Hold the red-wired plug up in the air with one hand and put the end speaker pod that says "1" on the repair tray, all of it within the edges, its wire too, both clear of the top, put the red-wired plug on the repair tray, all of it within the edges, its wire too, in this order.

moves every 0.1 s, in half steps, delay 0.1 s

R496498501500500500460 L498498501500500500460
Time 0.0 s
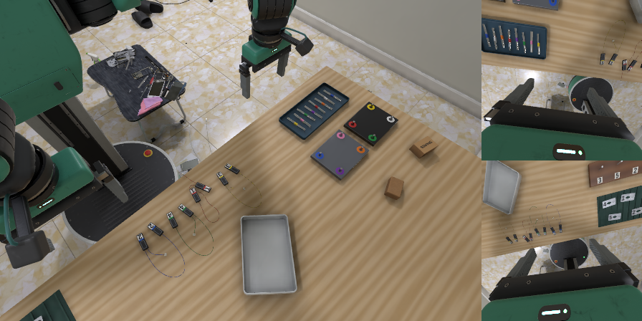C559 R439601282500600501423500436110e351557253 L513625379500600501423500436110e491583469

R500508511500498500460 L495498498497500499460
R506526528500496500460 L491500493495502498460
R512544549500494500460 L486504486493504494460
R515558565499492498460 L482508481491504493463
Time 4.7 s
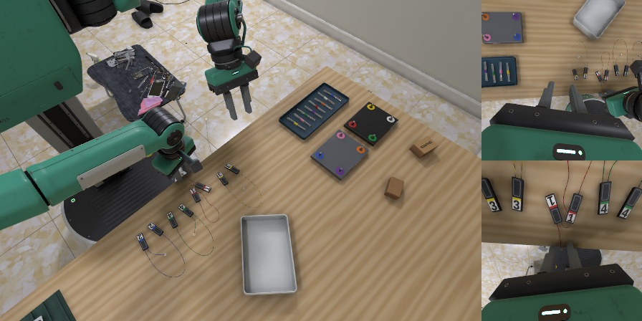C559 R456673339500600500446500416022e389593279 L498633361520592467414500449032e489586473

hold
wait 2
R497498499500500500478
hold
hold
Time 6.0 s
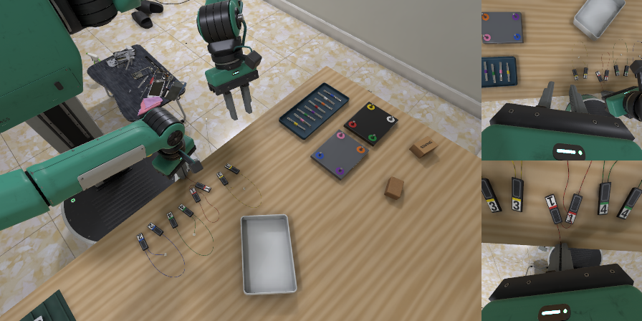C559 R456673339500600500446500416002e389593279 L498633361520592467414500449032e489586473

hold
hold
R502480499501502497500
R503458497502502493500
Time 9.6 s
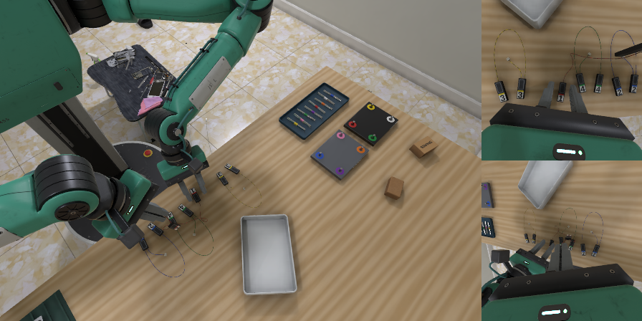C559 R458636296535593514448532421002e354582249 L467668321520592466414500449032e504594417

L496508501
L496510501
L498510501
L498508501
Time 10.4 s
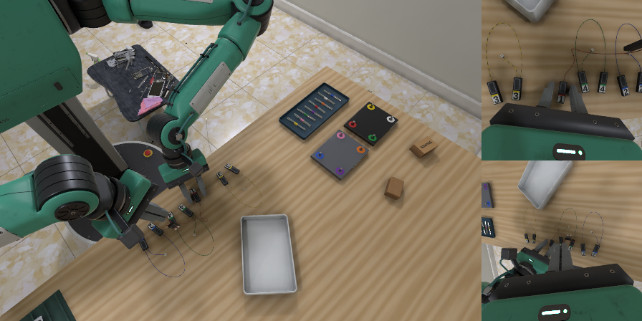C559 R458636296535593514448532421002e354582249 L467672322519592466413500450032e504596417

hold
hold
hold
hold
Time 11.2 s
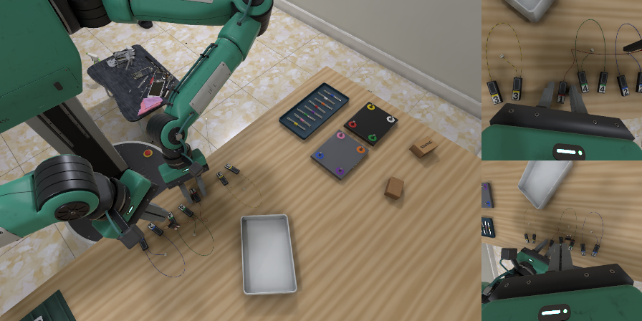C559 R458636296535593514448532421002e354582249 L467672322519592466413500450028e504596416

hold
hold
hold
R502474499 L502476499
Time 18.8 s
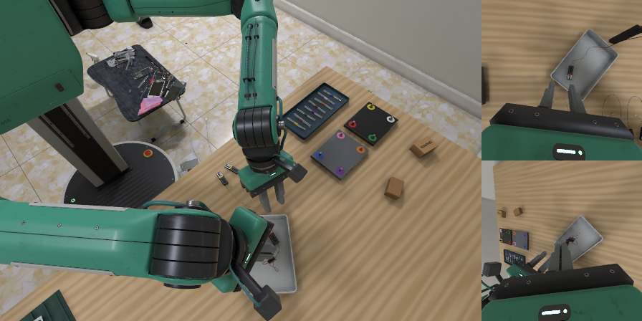C559 R511625275550585515453542422002e391584282 L516650309520592467415500448028e504587418

R492542524489498498500 L492490588
R492548531486498497500 L492492571
R492550531484496497500 L492494554e491494546
R490550531486496497500 L495496534
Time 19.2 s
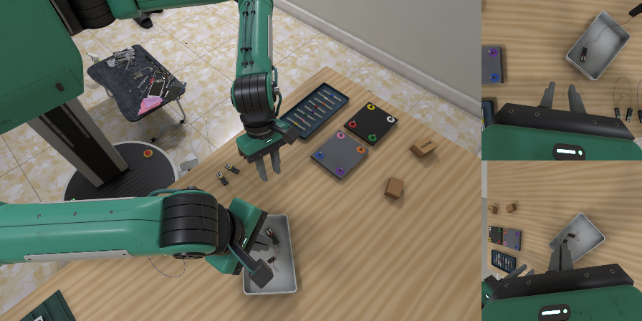C559 R510635281552585507455535418002e388588278 L515648327520592467415500447028e503587437

R493550532486498497500 L497498514
R495550527484498497500 L497498503
R497552520482496498500
R503550503482496498500
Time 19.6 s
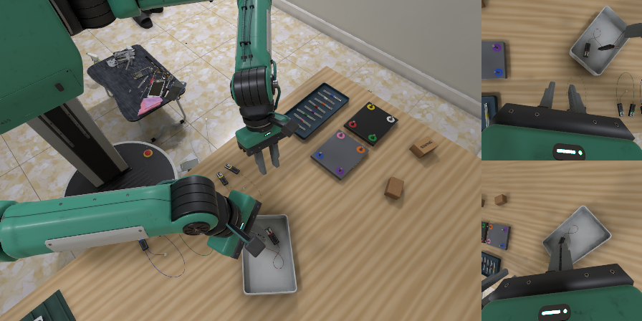C559 R509646287553585499458525413002e387591277 L515648330520592467415500448028e502587441

R511544479482496498500
R515538460482496498500
R517538453480496499500
R516538458482496498500
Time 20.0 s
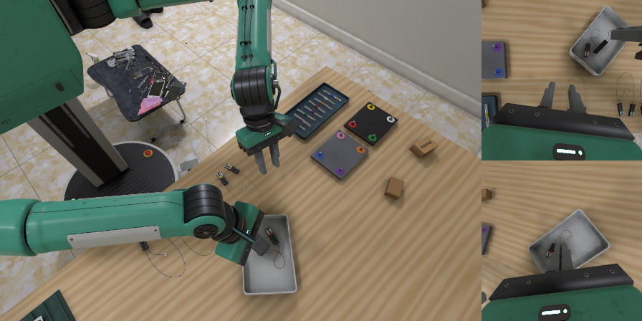C559 R513657282554583489461513409002e390596280 L515648330520592467415500448028e502587441

R515536460484498497500
R511534466486498497500
R510530475489498498500
R506526481491500499500
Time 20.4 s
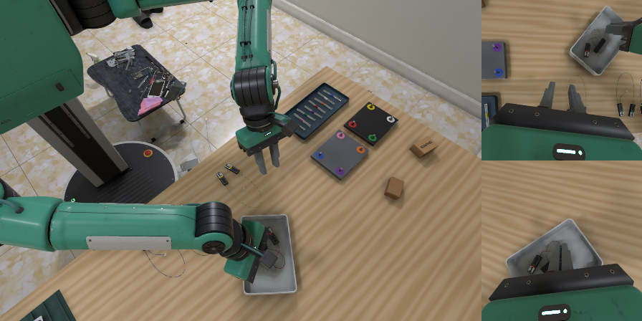C559 R516665274556581481463503407002e393601287 L515648330520592467415500447028e502587441

R502518489494500500500
R499510492
hold
hold
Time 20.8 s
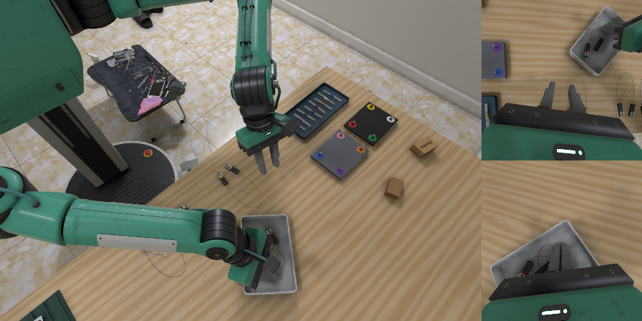C559 R518669271556580478464500407002e396605292 L515648330520592467415500448028e502587441

hold
hold
hold
R494496500499500498516
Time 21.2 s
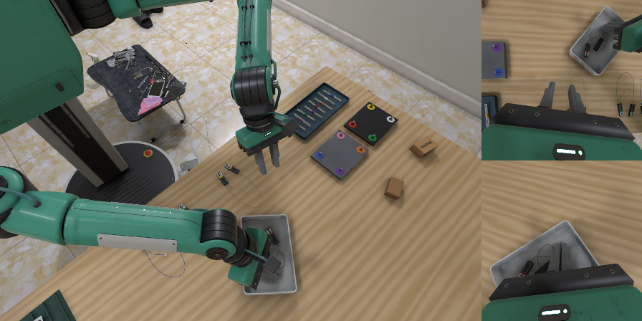C559 R518669271556580478463500407002e396605292 L515648330520592467415500448028e502587441

hold
hold
hold
R497498503
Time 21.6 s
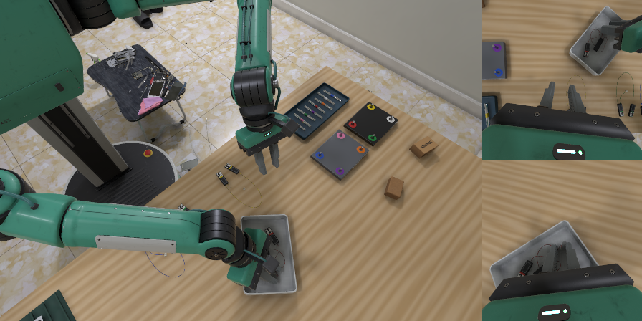C559 R517669271556580478463500407018e395605291 L515648330520592467415500448028e502587441

hold
R496486501
R496466501
R494444500
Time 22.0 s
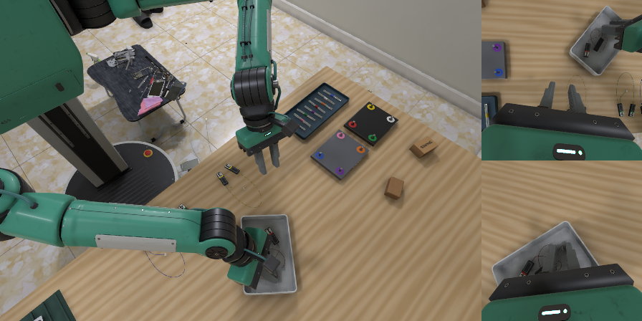C559 R518667271556580478463500407018e395604291 L515648330520592467415500448028e502587441

R488426502
R471424502
R447438507
R426460508
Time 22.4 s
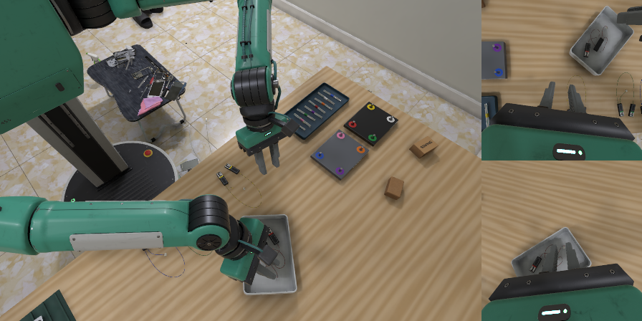C559 R514653272556580478463500407018e392595283 L515648330520592467415500448028e502587441

R414480510
R415492512
R421494512
R435496509
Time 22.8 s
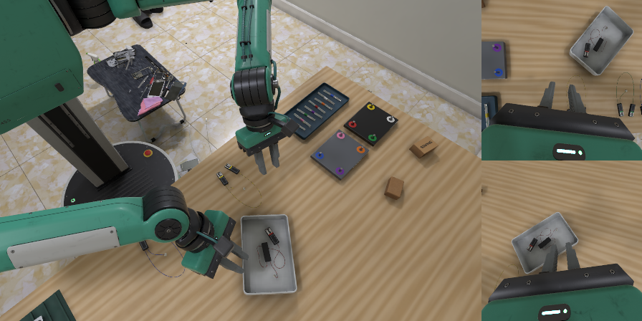C559 R497649274556579478463500407018e378586266 L515648330520592467415500448028e502587441

R451498505
R467500504
hold
hold
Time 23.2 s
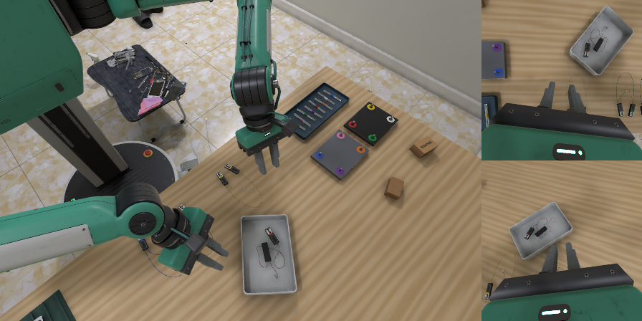C559 R488648275556580478463500407018e370583260 L515648330520592467415500448028e502587441

L498498501
R496498501
hold
hold
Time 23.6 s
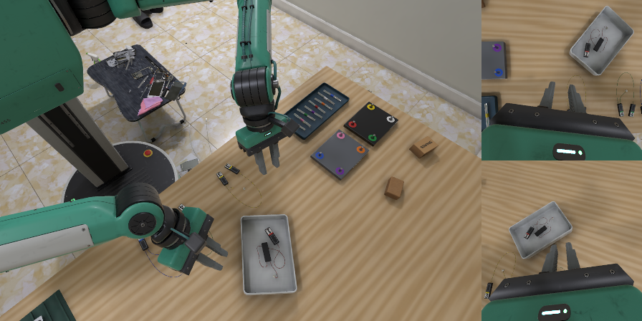C559 R488648275556580478464500407018e370583260 L515648330520592467415500448028e502587441

hold
hold
hold
hold
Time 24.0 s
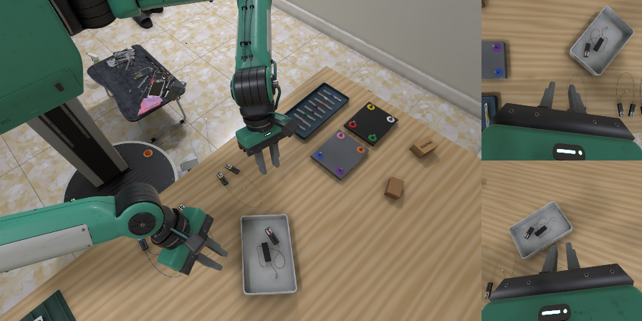C559 R488648275556580478464500407018e370583260 L515648330520592467415500448028e502587441

hold
hold
hold
hold
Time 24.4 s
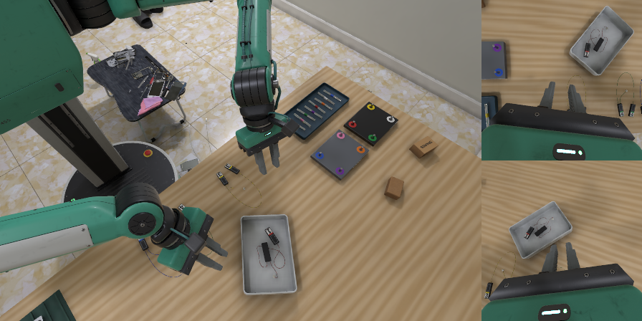C559 R488648275556580478464500407018e370583260 L515648330520592467415500448028e502587441

hold
hold
hold
hold
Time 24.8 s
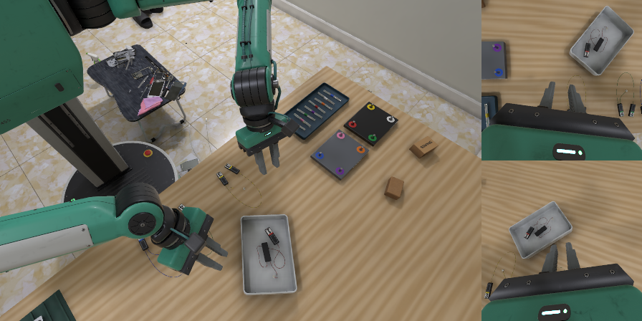C559 R488648275556580478464500407018e370583260 L515648330520592467415500448028e502587441

done
